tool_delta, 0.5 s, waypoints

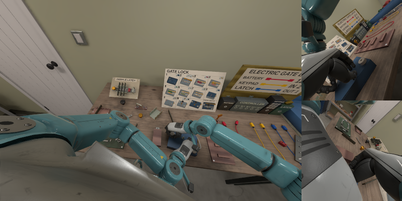R 123 569 238, -1 100 0, -86 -1 51, 2, tips 22 42 120, 21 54 122, 3 65 126. L 192 570 171, 25 91 33, -59 41 -69, 11, tips 15 -39 121, 21 -65 125, 4 -65 125. Base. Camera 620, 0 75 67, 100 0 0

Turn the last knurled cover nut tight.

R495500500501500503498t498525488i499484493m502481493 L498505511499498501532t503533505i500500500m500500500 B500500500
